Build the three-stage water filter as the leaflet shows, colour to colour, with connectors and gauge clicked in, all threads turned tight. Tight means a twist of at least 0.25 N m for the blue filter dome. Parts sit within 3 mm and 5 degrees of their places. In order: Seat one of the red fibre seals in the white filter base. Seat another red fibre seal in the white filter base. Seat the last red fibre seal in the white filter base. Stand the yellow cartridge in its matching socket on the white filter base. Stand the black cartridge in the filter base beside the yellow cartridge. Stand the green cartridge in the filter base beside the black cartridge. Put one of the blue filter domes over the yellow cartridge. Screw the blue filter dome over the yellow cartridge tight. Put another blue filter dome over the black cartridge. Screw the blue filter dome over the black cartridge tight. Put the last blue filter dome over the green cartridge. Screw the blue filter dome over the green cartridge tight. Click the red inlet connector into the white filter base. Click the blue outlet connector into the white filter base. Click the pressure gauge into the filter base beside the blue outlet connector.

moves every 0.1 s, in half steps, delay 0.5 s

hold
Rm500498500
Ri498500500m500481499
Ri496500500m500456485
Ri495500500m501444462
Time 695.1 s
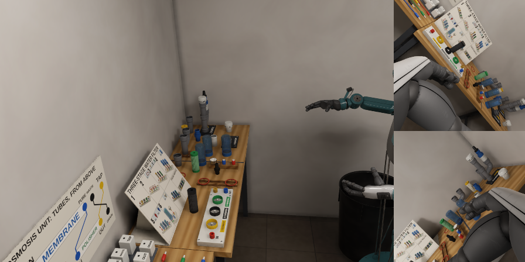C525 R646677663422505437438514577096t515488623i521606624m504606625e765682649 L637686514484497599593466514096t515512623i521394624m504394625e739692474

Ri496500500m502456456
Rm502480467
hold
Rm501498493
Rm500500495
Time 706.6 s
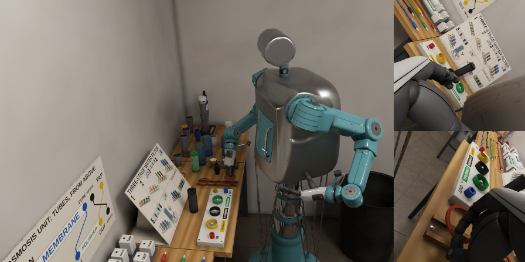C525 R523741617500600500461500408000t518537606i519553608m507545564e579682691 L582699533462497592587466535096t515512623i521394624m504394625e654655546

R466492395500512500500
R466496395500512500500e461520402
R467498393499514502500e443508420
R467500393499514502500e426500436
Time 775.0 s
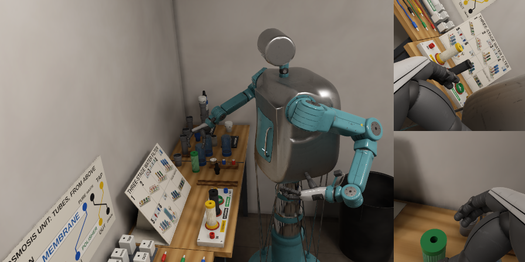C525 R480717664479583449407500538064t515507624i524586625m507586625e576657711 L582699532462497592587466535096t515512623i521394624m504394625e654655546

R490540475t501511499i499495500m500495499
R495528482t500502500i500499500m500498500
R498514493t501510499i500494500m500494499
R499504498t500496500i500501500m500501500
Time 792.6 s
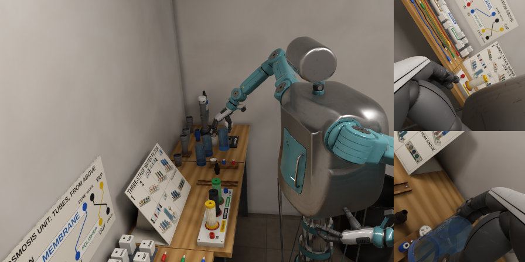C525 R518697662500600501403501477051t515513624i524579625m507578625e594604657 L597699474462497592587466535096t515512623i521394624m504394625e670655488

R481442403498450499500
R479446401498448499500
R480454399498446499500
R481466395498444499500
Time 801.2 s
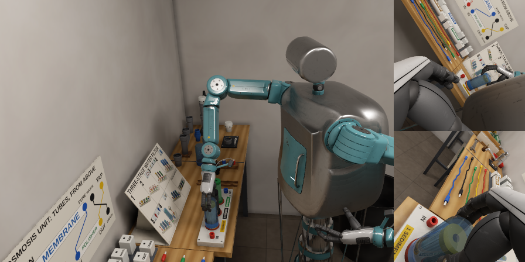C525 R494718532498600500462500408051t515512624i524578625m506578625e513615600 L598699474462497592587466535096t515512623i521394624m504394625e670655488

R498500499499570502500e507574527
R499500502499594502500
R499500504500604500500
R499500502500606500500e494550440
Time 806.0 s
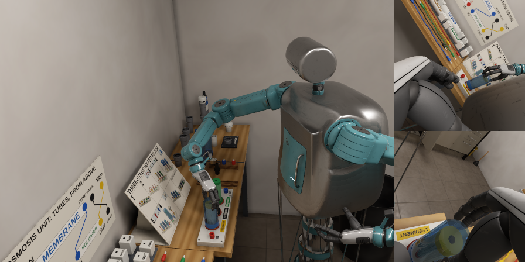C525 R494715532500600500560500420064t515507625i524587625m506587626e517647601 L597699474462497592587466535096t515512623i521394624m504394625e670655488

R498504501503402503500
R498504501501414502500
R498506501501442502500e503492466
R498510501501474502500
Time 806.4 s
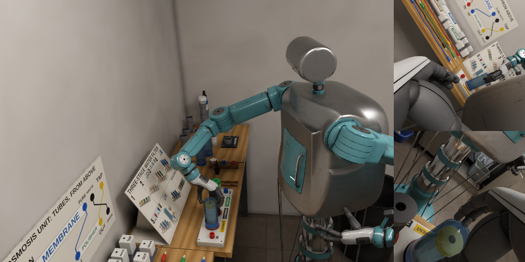C525 R495716532501600498599499484064t515507625i524587625m506587626e515646578 L597699474462497592587466535096t515512623i521394624m504394625e670655488

R499508502
R499506502
hold
hold
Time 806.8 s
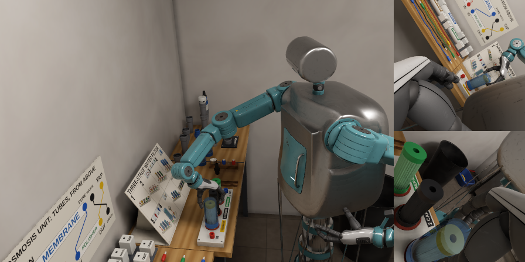C525 R495717532501600499588500547064t515507625i524587625m506587626e517644566 L597699474462497592587466535096t515512623i521394624m504394625e670655488

Rt500499500i500499500
Rt500505500i500494500m500494500
Rt500511500i500488500m500488500
hold
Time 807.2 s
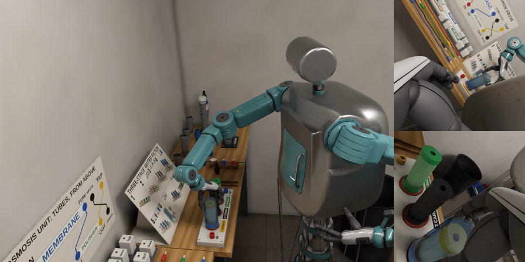C525 R495718532500600499585500553064t515507625i524587625m506587626e517644565 L597699474462497592587466535096t515512623i521394624m504394625e670655488

Rt500498500i500495500m500494500
Rt500504500i499498500m500498499
Rt501514498i499494499m500494498
Rt502524496i499490498m500491497
Rt502523496m500490497
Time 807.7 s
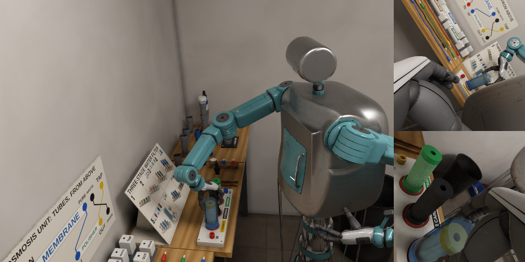C525 R495718532500600499585500553053t515512625i524580626m506580626e517644565 L597699474462497592587466535096t515512623i521394624m504394625e670655488

R500498500501518498500t502524496i499487498m500487497
R500500500501548498500
R500500500502576501500
R500500500500594500500e490506568
R500500500500602500500
R500500500500606500500
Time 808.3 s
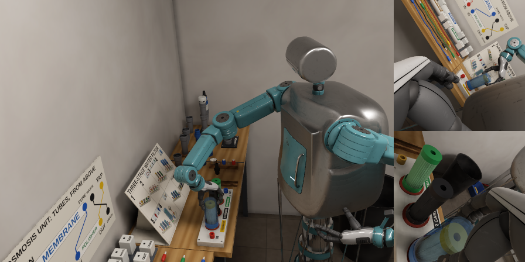C525 R494718532500600500586500552051t515513624i524579625m506579625e517645565 L597699474462497592587466535096t515512623i521394624m504394625e670655488

R500500500498608499500e502504615
R500500500498608499500
R500500500498606499500
R499500502498606499500e522490601
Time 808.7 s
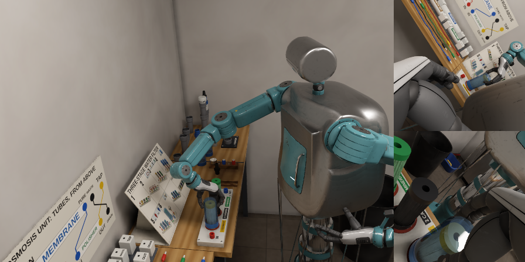C525 R495718532500600500600500506051t515513624i525579625m506579625e516646573 L597699474462497592587466535096t515512623i521394624m504394625e670655488

R499500502498598499500
R500500500500584500500e508462554
R500500500499574502500e493436525
R500500500499564502500e486424506
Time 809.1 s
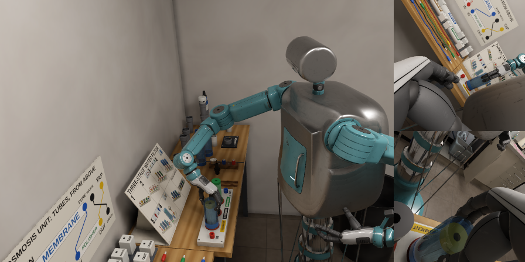C525 R494718532500600501569501427051t515513624i525579625m506579625e517647601 L597699474462497592587466535096t515512623i521394624m504394625e670655488

R501500502498552499500
R502500501499546498500
R502500501499544498500
R502500501500544500500
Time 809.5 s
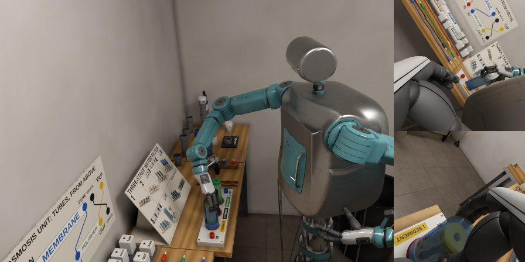C525 R494718532500600501508501400051t515513624i525579625m506579625e519639613 L597699474462497592587466535096t515512623i521394624m504394625e670655488

R502500501500542500500
R500500500500538500500
R500500500500536500500
R500500500500534500500
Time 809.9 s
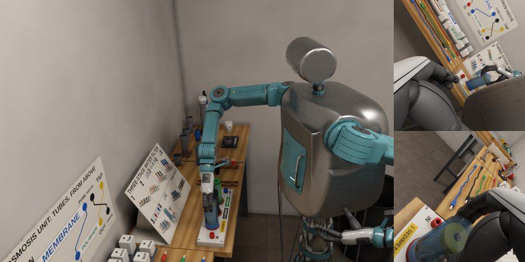C525 R494718532500600500471500404051t515513624i525579625m506579626e518633614 L597699474462497592587466535096t515512623i521394624m504394625e670655488

R500500500500534500500t504524496
R500500500500534500500e505520495
R502500501500546500500
R502500501500574500500
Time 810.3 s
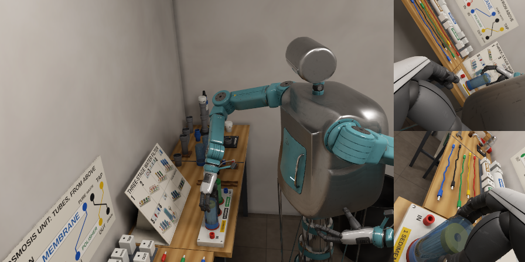C525 R494718532500600500445500416051t514513624i525579625m506579626e521642618 L597699474462497592587466535096t515512623i521394624m504394625e670655488

R500500500500598500500e498552448
R500500500500606500500
R501500498500606500500
R501500498500608500500e500546409
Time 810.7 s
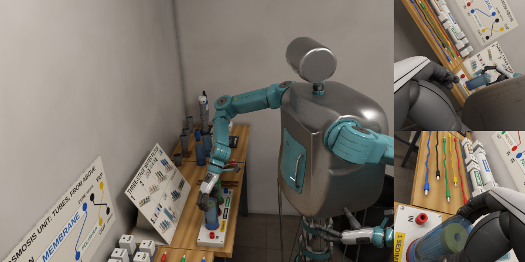C525 R494718532500600500428500430051t515513624i525579625m506579626e522646617 L597699474462497592587466535096t515512623i521394624m504394625e670655488

R502500499502602501500
R502500499502588501500
R502500499502564501500
R502500499500534500500
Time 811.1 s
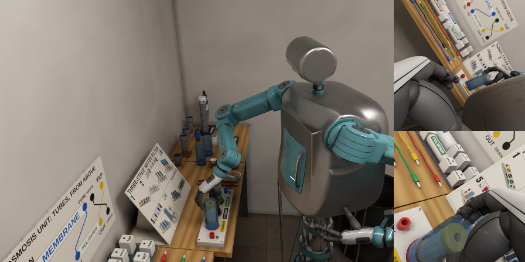C525 R494719532500600500401500486051t516513625i525579625m506578626e523656608 L597699474462497592587466535096t515512623i521394624m504394625e670655488

hold
hold
R501498498t502519497i498490499m500490498
R501494498t501507500i499496500m500496500
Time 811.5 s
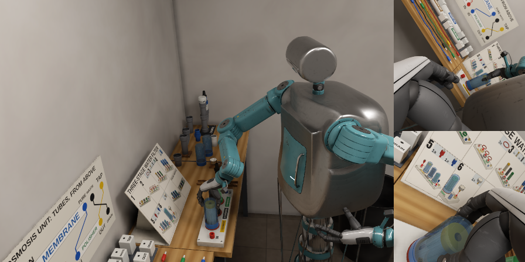C525 R494719532500600500420500560051t515513625i525579625m506578626e524666588 L597699474462497592587466535096t515512623i521394624m504394625e670655488

R501492498t500499500i500501500m500501500
R501490498500496500500
R501490498500470500500t500498500i500501500m500501500e487482523
R500492500500440500500t500498500i500502500m500502500e484472550
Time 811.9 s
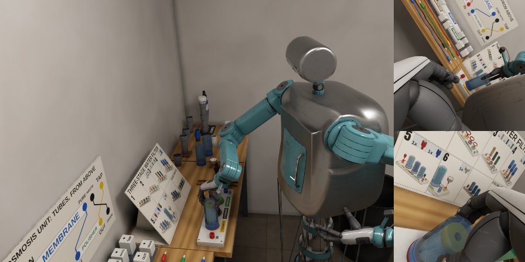C525 R494719532500600500426500567051t516513625i524579625m506578626e525666587 L597699474462497592587466535096t515512623i521394624m504394625e670655488

R499496502500416500500t500495500i500504500m500505499e489464572
R500496500500402500500i500505500m500506499
R500496500500396500500t500497500m500504499
R499496502500394500500e503448586
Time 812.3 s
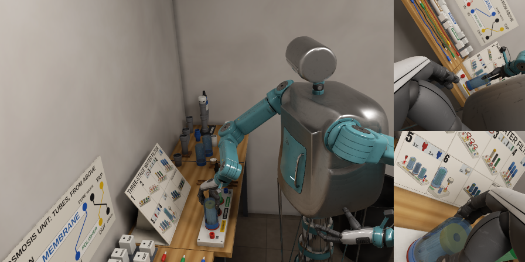C525 R494717532500600500420500560055t516511625i524581625m506581626e524665589 L597699474462497592587466535096t515512623i521394624m504394625e670655488

R499496502500394500500i499500500
R499496502501394498500t499500500
R502498501501396498500e495436540
R500498500499402498500t500501500
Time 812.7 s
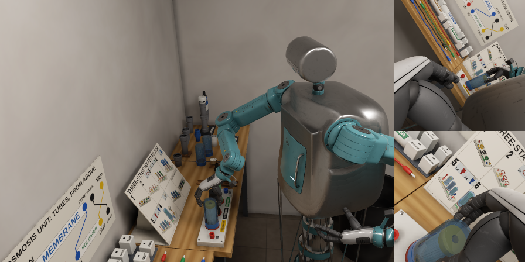C525 R494716531500600500400500497064t516507625i524586625m506587625e522657605 L598699474462497592587466535096t515512623i521394624m504394625e670655488

R498498501498420499500
R496498501498440499500
R496500501498450499500
R494500500500452500500
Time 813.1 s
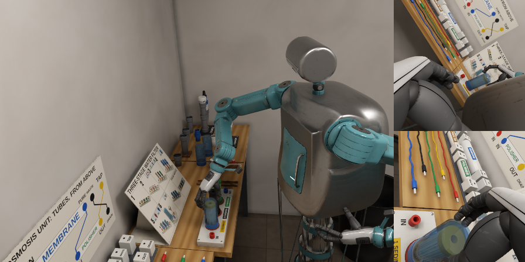C525 R495716532500600501431501428065t515506625i524586625m506587625e522644618 L597699474462497592587466535096t515512623i521394624m504394625e670655488

R496500499500450500500e497514489
R501500498500440500500e507554496
R502500501500434500500e511572491
R502500501500426500500
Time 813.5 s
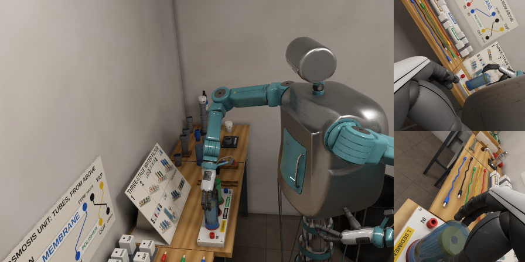C525 R495715532500600500473500404064t515507625i524586625m506587625e518632615 L597699474462497592587466535096t515512623i521394624m504394625e670655488

R502502501500410500500
R501502498500398500500
R500502500500394500500
R500504500502392501500
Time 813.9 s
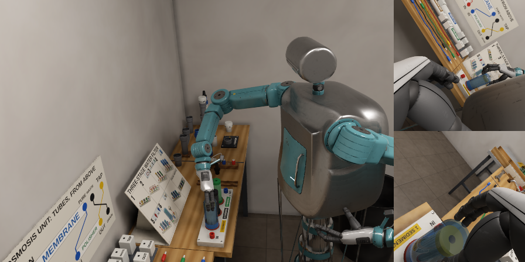C525 R494715532500600500514500401064t515507625i524586625m506587625e519640613 L597699474462497592587466535096t515512623i521394624m504394625e670655488

R500504500502392501500e489494381
R500504500501392502500
R498504501501394502500
R498504501503398503500
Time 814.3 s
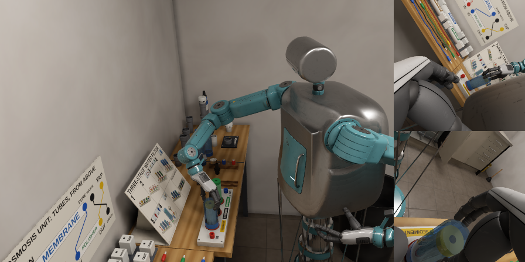C525 R494716532500600499575499433064t515507625i524586625m506587625e516646597 L597699474462497592587466535096t515512623i521394624m504394625e670655488

R498504501503408503500e510488432
R498506501503430503500
R497508503501464502500
R498508501
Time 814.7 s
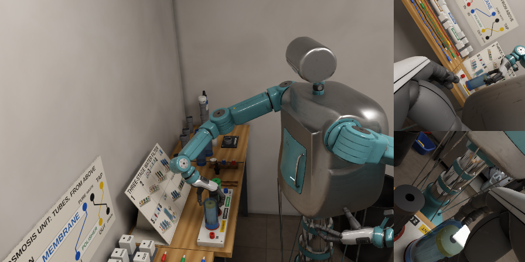C525 R495717531501600499600499505064t515507625i524586625m506587625e515646574 L597699474462497592587466535096t515512623i521394624m504394625e670655488

R498506501
hold
hold
Ri500499500m500498500
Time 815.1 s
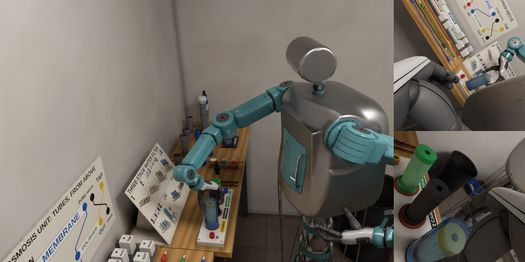C525 R495718532501600500586500552064t515507625i524586625m506587625e517645565 L598699474462497592587466535096t515512623i521394624m504394625e670655488

Rt500506500i500493500m500493500
Rt500511500i500488500m500488500
hold
Rt500498500i500501500m500499500
R500500500t500506499i500498499m500498499
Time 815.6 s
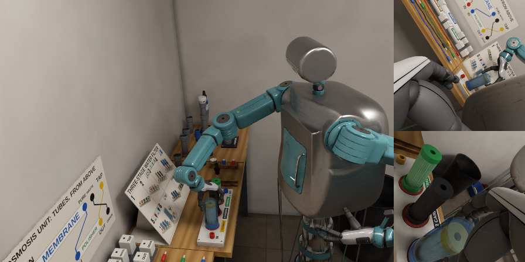C525 R494719532500600500585500552064t515507625i524586625m506587625e517645564 L597699474462497592587466535096t515512623i521394624m504394625e670655488

Rt501515498i499493499m500494498
Rt501524496i499488498m500490497
Ri499489499
R500500500500524500500t502523496i499487498m500488497
R502502501500554500500t502523496m500488498
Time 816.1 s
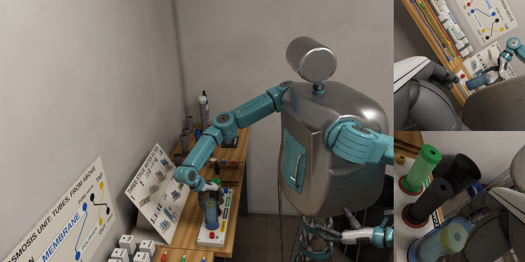C525 R495719532500600500585500552053t515511625i524580625m506580625e517645564 L597699474462497592587466535096t515512623i521394624m504394625e670655488

R502502501500580500500
R502502501500598500500
R500502500500606500500
R500502500500608500500e498508607
R500502500500608500500
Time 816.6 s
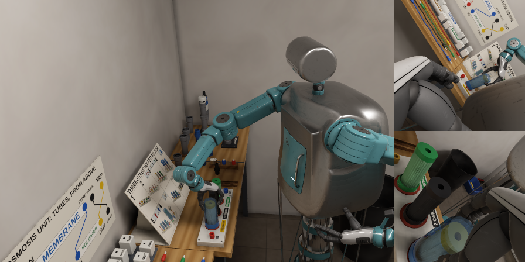C525 R495719532500600500594500535051t515513624i524579625m506579625e517646567 L597699474462497592587466535096t515512623i521394624m504394625e670655488

R499502502498608499500
R499502502498608499500e521498612
R499502502500606500500
R499502502500596500500
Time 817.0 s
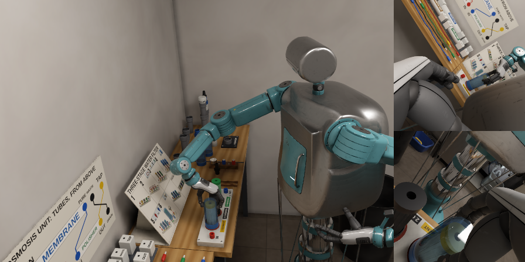C525 R495719532500600501593501463051t515513624i524579625m506578625e515648585 L597699474462497592587466535096t515512623i521394624m504394625e670655488

R499502502500582500500
R501502502500574500500
R501502502500570500500e512490532
R504502501500568500500e523524529
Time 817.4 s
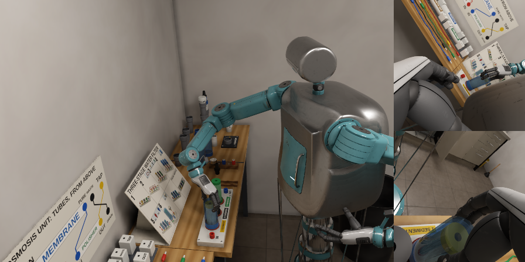C525 R494719532500600501540501408051t515513624i524579625m506578625e519648607 L597699474462497592587466535096t515512623i521394624m504394625e670655488

R504502501499568502500e537558525
R504502501501580502500t504524496e549586511
R502502501502594501500
R499502502499586502500
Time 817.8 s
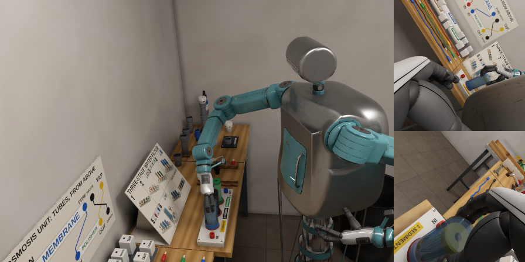C525 R494719532501600501490501400051t515513624i524579625m506579625e521645615 L597699474462497592587466535096t515512623i521394624m504394625e670655488

R501502502499560502500
R502500501500542500500
R502502501502536501500
R502502501502536501500
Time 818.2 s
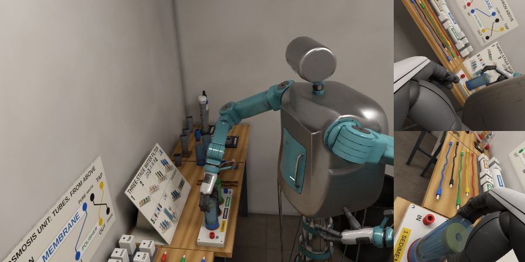C525 R494719532501600500433501426051t514513624i524579625m506579625e530659619 L597699474462497592587466535096t515512623i521394624m504394625e670655488

R502502499502536501500
R502502501502532501500
R502500501502528501500
R502500499500526500500
